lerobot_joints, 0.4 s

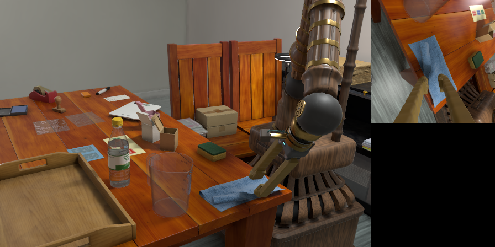R joints -49 40 95 -22 74 71, 618 507 824, -2 -56 -83, -18 -82 55, 30. Camera 1227 1236 1350, -42 -84 -36, -90 44 3
{"j1.pos": -48.6, "j2.pos": 40.0, "j3.pos": 94.6, "j4.pos": -21.6, "j5.pos": 73.8, "j6.pos": 70.7, "grip.pos": 21}

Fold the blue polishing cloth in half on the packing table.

{"j1.pos": -45.8, "j2.pos": 36.4, "j3.pos": 97.6, "j4.pos": -15.3, "j5.pos": 69.6, "j6.pos": 81.9, "grip.pos": 21}
